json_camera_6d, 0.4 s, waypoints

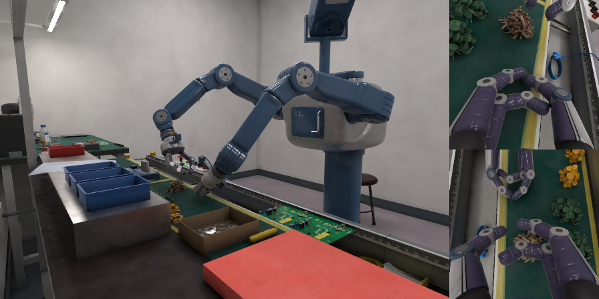R -159 90 1043, 36 87 -32, -79 11 -61, 8, tips 0 -37 139, 12 -3 139, -12 -22 98. L -77 150 990, -42 55 72, 67 -34 66, 0, tips 0 8 143, 12 -6 145, -12 22 98. Camera 394, -1 -99 -15
{"right": {"position": [-0.159, 0.090, 1.043], "rotation": [0.498, -0.473, -0.727, -0.787, 0.107, -0.608], "gripper": 0.008, "thumb": [0.000, -0.037, 0.139], "index": [0.012, -0.003, 0.139], "middle": [-0.012, -0.022, 0.098]}, "left": {"position": [-0.077, 0.150, 0.990], "rotation": [-0.609, -0.759, 0.229, 0.673, -0.342, 0.656], "gripper": 0.000, "thumb": [0.000, 0.008, 0.143], "index": [0.012, -0.006, 0.145], "middle": [-0.012, 0.022, 0.098]}}

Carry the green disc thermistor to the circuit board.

{"right": {"position": [-0.159, 0.090, 1.043], "rotation": [0.498, -0.473, -0.727, -0.787, 0.107, -0.608], "gripper": 0.008, "thumb": [0.000, -0.036, 0.139], "index": [0.012, -0.002, 0.140], "middle": [-0.012, -0.021, 0.098]}, "left": {"position": [-0.078, 0.120, 0.985], "rotation": [-0.609, -0.759, 0.230, 0.673, -0.342, 0.656], "gripper": 0.000, "thumb": [0.000, 0.005, 0.142], "index": [0.012, 0.000, 0.142], "middle": [-0.012, 0.022, 0.098]}}
